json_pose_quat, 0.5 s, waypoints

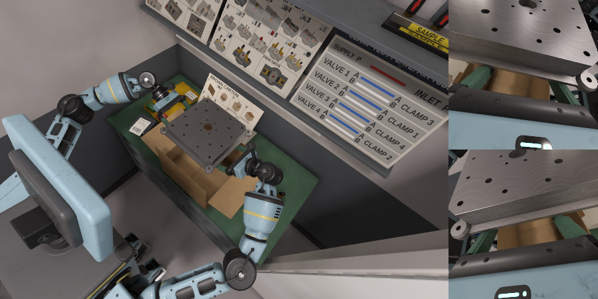R 576 -147 1288, 2 85 -53, 100 -4 -4, 110. L 574 100 1287, 3 -85 -52, -100 -5 1, 110. Base. Camera 212 -333 2038, 44 25 -87, 65 -76 11
{"right": {"position": [0.576, -0.147, 1.288], "rotation": [0.348, -0.637, -0.598, -0.340], "gripper": 0.110}, "left": {"position": [0.574, 0.100, 1.287], "rotation": [0.341, 0.634, -0.600, 0.349], "gripper": 0.110}, "base": [0.000, 0.000, 0.000]}

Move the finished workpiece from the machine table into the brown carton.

{"right": {"position": [0.571, -0.146, 1.301], "rotation": [0.346, -0.628, -0.601, -0.352]}, "left": {"position": [0.570, 0.099, 1.300], "rotation": [0.337, 0.627, -0.603, 0.361]}, "base": [0.005, 0.000, 0.000]}
